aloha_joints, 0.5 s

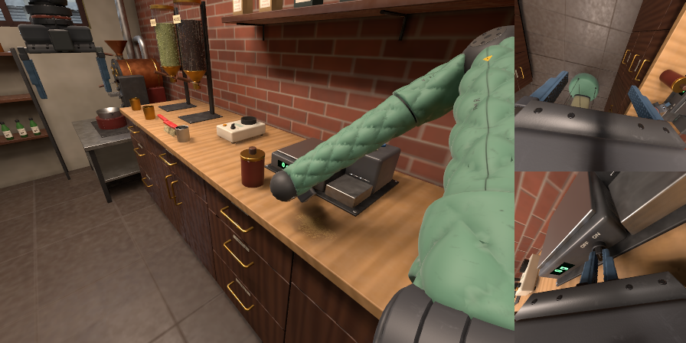R joints -25 117 -6 130 37 -93 -7, 567 -668 942, 26 -87 -42, -85 0 -53, 11. L joints 122 11 -100 73 -59 96 -119, 810 -110 1293, 0 0 -100, 0 -100 0, 110. Torso joints 601. Camera 131 -65 1387, 67 -56 -48, -64 -77 0
[2.130, 0.195, -1.738, 1.269, -1.038, 1.683, -2.081, 1.00, -0.429, 2.051, -0.096, 2.267, 0.640, -1.619, -0.117, 0.10, 0.601]

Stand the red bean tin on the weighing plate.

[2.130, 0.195, -1.737, 1.269, -1.038, 1.683, -2.081, 1.00, -0.418, 2.034, -0.111, 2.275, 0.591, -1.619, -0.078, 0.25, 0.601]
